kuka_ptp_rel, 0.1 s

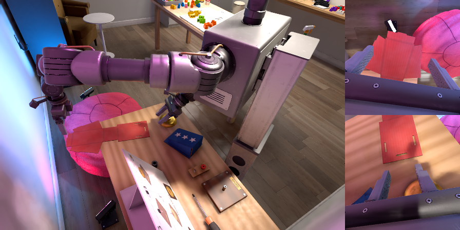R joints 43 1 -98 114 -21 -77 -98, 307 166 68, 44 55 -71, 78 -62 0, 50. L joints 97 45 -126 70 -62 12 -12, 581 497 113, 3 5 -100, 78 -62 -1, 110. Torso joints 771. Base. Camera -149 725 789, 40 -60 -69, -80 -60 6

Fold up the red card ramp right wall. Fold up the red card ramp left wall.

R: PTP_REL {A1 -0.12, A2 0.04, A3 0.18, A4 0.08, A5 -0.09, A6 -0.08, A7 -0.12}
L: PTP_REL {A1 -1.66, A2 -0.57, A3 -0.27, A4 -2.98, A5 1.23, A6 1.03, A7 -1.54}
